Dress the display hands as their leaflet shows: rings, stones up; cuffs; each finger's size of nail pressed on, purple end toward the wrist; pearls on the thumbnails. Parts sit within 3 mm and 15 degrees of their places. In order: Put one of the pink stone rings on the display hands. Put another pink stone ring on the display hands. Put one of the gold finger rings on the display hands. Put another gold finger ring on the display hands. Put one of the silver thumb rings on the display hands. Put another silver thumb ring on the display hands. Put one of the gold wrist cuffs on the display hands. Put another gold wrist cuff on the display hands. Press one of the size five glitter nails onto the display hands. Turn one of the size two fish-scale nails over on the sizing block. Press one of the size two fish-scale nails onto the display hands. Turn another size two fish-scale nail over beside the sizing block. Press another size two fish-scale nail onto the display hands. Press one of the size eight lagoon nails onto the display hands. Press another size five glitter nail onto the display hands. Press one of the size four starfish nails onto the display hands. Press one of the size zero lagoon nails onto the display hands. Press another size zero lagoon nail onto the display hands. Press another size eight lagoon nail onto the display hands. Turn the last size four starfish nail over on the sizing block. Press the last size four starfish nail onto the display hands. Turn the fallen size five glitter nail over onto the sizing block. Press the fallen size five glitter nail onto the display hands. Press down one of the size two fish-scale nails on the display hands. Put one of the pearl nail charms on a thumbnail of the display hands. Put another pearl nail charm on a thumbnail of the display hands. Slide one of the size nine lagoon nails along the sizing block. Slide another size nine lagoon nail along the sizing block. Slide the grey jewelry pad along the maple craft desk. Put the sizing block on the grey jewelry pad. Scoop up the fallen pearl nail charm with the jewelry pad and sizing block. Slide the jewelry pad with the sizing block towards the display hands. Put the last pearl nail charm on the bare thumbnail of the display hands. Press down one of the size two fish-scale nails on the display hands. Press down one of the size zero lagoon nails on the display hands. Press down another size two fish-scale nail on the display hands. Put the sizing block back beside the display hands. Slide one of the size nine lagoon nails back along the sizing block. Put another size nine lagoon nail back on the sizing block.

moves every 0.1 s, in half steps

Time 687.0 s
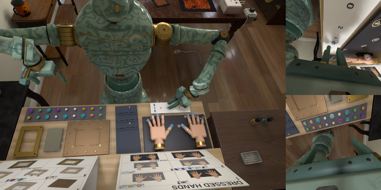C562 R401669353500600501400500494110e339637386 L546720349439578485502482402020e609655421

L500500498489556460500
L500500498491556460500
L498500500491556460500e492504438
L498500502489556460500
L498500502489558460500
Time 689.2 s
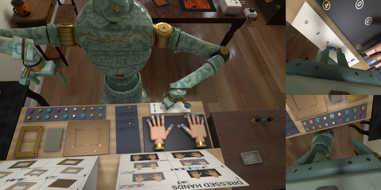C562 R401669353500600501400500494110e339637386 L547725349500600500420500439024e604657393

L500512502
L500506502500498500500
hold
hold
L500500500500502500497
hold
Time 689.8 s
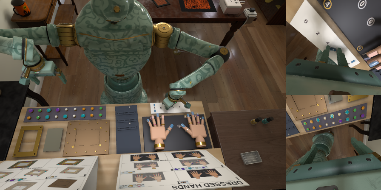C562 R401669353500600501400500494110e339637386 L547726349499600500421499439023e604658393

L500500502500500500500
hold
hold
L500500500500500500496
hold
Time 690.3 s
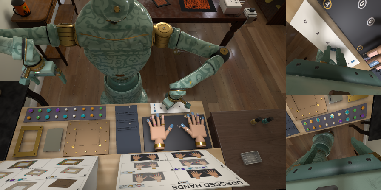C562 R401669353500600501400500494110e339637386 L547726349499600500421499439019e604658393

hold
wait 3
L500490500
L500474500500498500500
L496450496498488502500
L492434490496474502500
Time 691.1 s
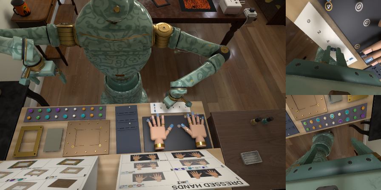C562 R401669353500600501400500494110e339637386 L547720349499600499423498436019e604656394

L481440473494454504500
L469456453492436506500
L464480443490430504500
L464498443490434504500
L469504451490444504500
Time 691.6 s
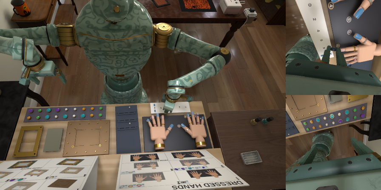C562 R401669353500600501400500494110e339637386 L539711337497600491469490405019e600652384

L475502463492456502500
L483500474494472502500e485490476
L490500486496484502500
L496500494498492502500
hold
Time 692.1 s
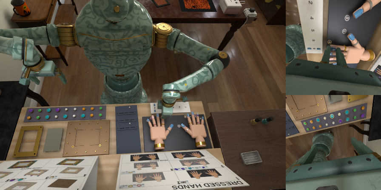C562 R401669353500600501400500494110e339637386 L535711330498599486494486401019e596651378

hold
hold
hold
L500508502
L500516502
L500514502
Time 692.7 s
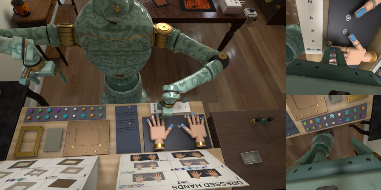C562 R401669353500600501400500494110e339637386 L535714330498599486494486401019e596652378

L500510502
L500506502
L500502502500500500503
hold
L500500500
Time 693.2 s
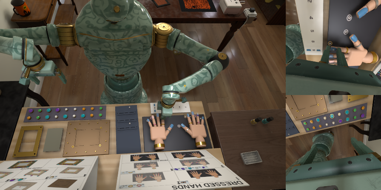C562 R401669353500600501400500494110e339637386 L535715330498599486494486401022e596653378

hold
hold
hold
hold
hold
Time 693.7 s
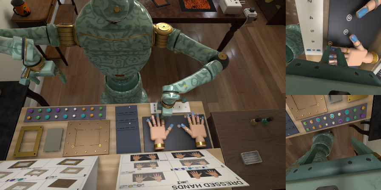C562 R401669353500600501400500494110e339637386 L535715330498599486494486401021e596653378

hold
L500494500506500498500
L500488502514500498500
L500490502518500499500
L500494502518500499500
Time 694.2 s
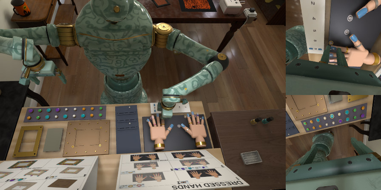C562 R400669353500600501400500494110e339637386 L535713331499600496494496400022e595651375

L500496502512500500500
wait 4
L500500500
hold
L498500500
L498500500500500500478
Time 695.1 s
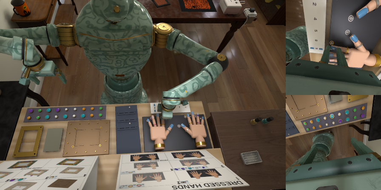C562 R401669353500600501400500494110e339637386 L535713331499600500494500400022e593650374

hold
hold
hold
hold
L500502500
L500506502
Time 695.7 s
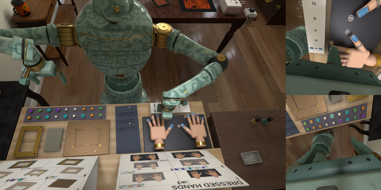C562 R401669353500600501400500494110e339637386 L535713330499600500494500400000e593651373

L500506502
L500506500
hold
hold
hold
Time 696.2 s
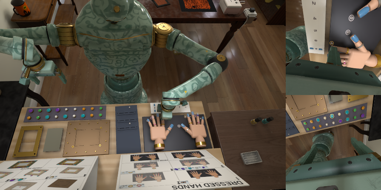C562 R401669353500600501400500494110e339637386 L535714331499600500494500400000e593651373

hold
hold
L500492502500498500500
L498480504500492500524
L488476512500466500500
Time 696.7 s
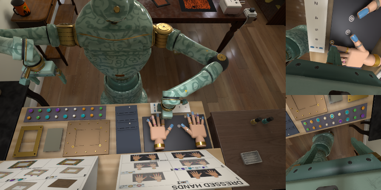C562 R401669353500600501400500494110e339637386 L535711331499600500500500400015e593650374

L481482525500440500500
L475490531500424500500
L473496531500418500500
L473502529500414500500
L473510527500414500500
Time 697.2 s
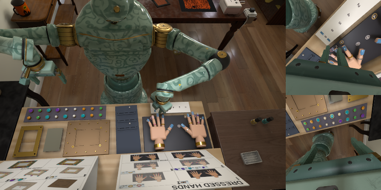C562 R401669353500600501400500494110e339637386 L527710339499600500568500426024e592645372

L477522519500416500500
L480534511500420500500
L484536504500430500500
L488532502500444502500
L492524502500462502500
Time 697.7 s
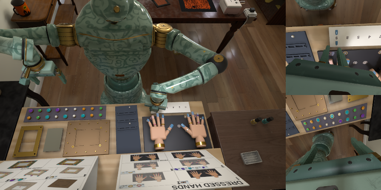C562 R401669353500600501400500494110e339637386 L523719341499600500598501482024e588645368

L496514502500476500500
hold
L498500500
hold
hold
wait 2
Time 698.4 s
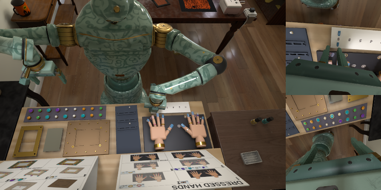C562 R401669353500600501400500494110e339637386 L522720341500600500599500489024e587645367

hold
R500498502 L500500502e502492502
R500492502 Le500492502
R500484502e500492502 L500500500e496492502
R500478502e500488502 Le496490502
R500474502e502480504 L500502502e496488504
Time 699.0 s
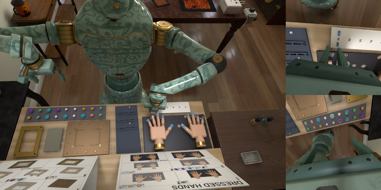C562 R401666353500600501400500494110e340635386 L522720341500600500599500489024e586643367

R500470502e502474506 Le494488504
R500464502498500500500e502468506 Le492484504
R498462502e502464506 Le492484506
R498460502e502460508 Le490482506
R500460502e504458506 Le490480506
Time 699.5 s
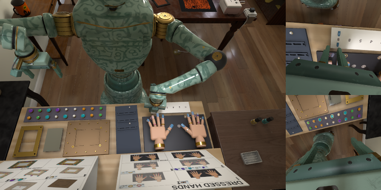C562 R400656353501600500400501494110e340626388 L522721341500600500599500489024e584639368

R500460500e504458506 Le490480506
R500460500e504460506 L502500502e492482506
R500462500e504462506 Le492484506
R500466500e502464504 Le492484506
R500470500500500500500e502468504 L500496500e492486504
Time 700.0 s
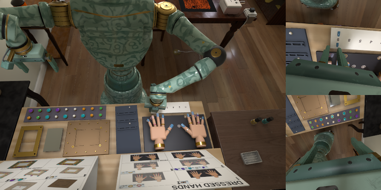C562 R400645353500600500400500494110e341615389 L522721341499600500599501489024e581634370

R500476500e502474502 Le494488504
R500480500e502482502 L500498502
R500486500500500500500e502488502 Le498492502
hold
hold
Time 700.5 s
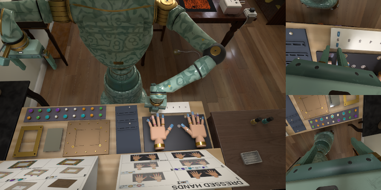C562 R400641353501600500400501494110e342610390 L522721341499600500599501489024e580632370

hold
hold
L500498498488502502493
L502498496476504505500
L504500496464506509500
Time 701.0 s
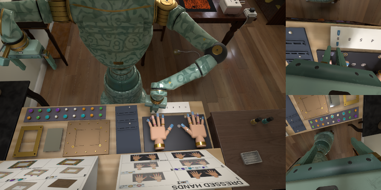C562 R400641353501600500400501494110e342610390 L523721340497599488599501487017e582633372

L502500496454508511500
L502500494450508511500
L502500494448508511500
L502500494448508511500
L502498494448510511500
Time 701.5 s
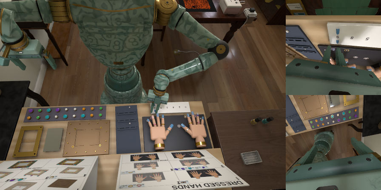C562 R400641353501600500400501494110e342610390 L523721338485583446598503479017e593642386

L502498494448510511500
L504500494448508511500
L504500494450508511500e509538546
L502500496452510511500
L500500500462508509500
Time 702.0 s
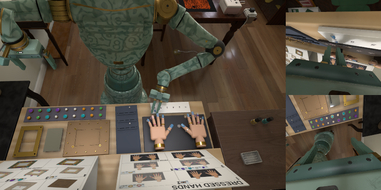C562 R400641353501600500400501494110e342610390 L524721336473549417595501470017e597653399

L502502500476506507500
L502500500488502502500
hold
L498498500498500500500
hold
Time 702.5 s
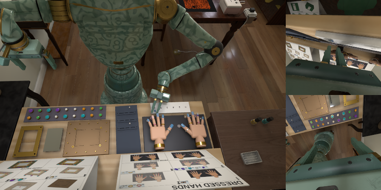C562 R400641353501600500400501494110e342610390 L524721336471542414595500468017e596656401

L500500500
hold
hold
L498502492
L496504484
L495506480
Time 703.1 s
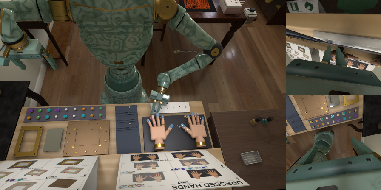C562 R400641353500600500400501494110e342610390 L524722334471542414595500468017e596656400

L495506482
L496506486
L496504490
hold
hold
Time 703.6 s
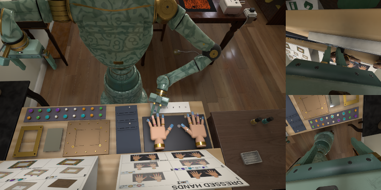C562 R400641353501600500400501494110e342610390 L523723331471542414595500468017e594658398

hold
hold
hold
hold
hold
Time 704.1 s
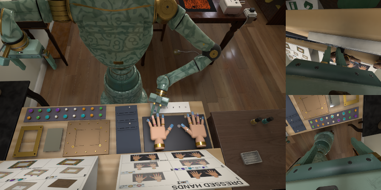C562 R400641353501600500400501494110e342610390 L523723331471542414595500468017e594658398

hold
hold
L500500500500500500493
hold
hold
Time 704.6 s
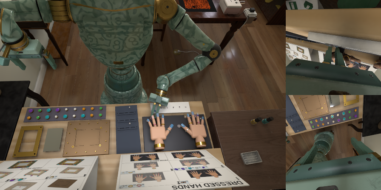C562 R400641353501600500400501494110e342610390 L523723331471542414595500468011e594658398

L500500500500500500497
hold
hold
hold
hold
